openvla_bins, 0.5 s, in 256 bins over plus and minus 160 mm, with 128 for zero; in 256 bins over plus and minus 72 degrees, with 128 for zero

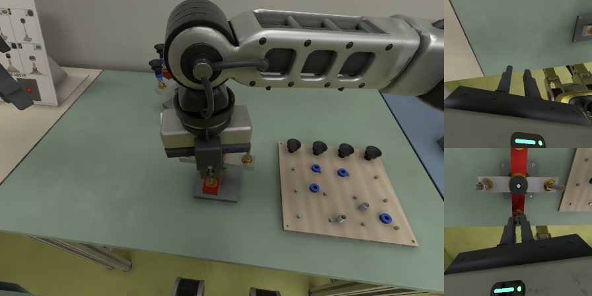R -20 38 349, 0 63 78, 100 -7 5, 12. L -313 -77 307, 0 63 78, 88 38 -30, 25. Base. Camera 1242, 0 -63 -78

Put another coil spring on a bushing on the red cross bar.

128 134 135 128 128 128 1 128 128 128 128 128 128 57 128 128 128
